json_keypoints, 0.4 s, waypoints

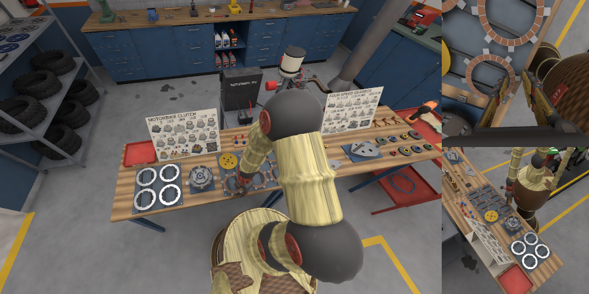R 324 4 19, 0 0 -100, -90 -43 0, 36. Base. Camera 45 178 926, 55 -11 -83, -20 -98 0
{"arm": {"points": [323.4, 4.1, 138.5, 349.2, 16.1, 18.6, 298.6, -8.0, 18.4]}, "base": [0.0, 0.0, 0.000]}

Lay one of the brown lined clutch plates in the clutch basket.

{"arm": {"points": [323.3, 3.6, 138.5, 342.8, 12.9, 18.7, 305.9, -5.0, 18.3]}}
